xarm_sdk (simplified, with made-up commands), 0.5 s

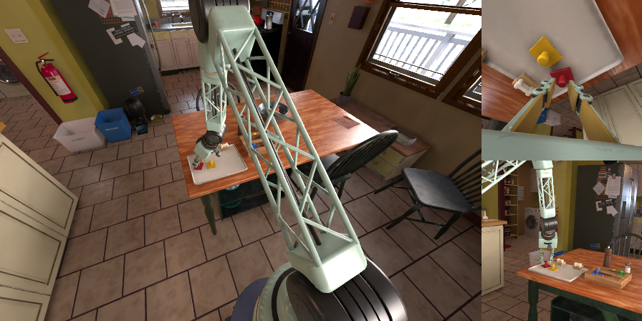R 863 143 50, 41 32 -86, -62 78 0, 36. Camera 55 180 838, 65 -26 -71, -37 -93 0
arm.set_servo_cartesian([863.2, 143.2, 49.9, -179.8, 31.1, -141.6])
arm.set_gripper_position(175)

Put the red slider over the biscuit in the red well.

arm.set_servo_cartesian([863.3, 143.1, 56.3, -179.8, 31.1, -141.6])
arm.set_gripper_position(97)
